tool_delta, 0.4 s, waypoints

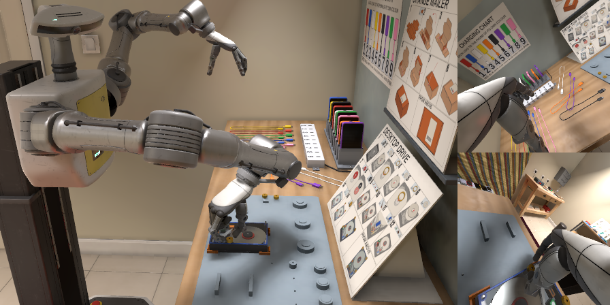R -15 612 922, -4 100 -1, -85 -4 -52, 12, tips 16 31 122, 18 71 124, 7 47 80, -11 44 71. L -18 326 1559, 0 100 0, -100 0 9, 104, tips 9 10 133, 25 -112 135, 6 -113 135, -11 -113 131. Base. Camera 662, -1 38 92, 100 2 0

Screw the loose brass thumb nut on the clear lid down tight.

R499497501500500518492t501506500i501495500m500500500r500500500 L500500500 B500500500
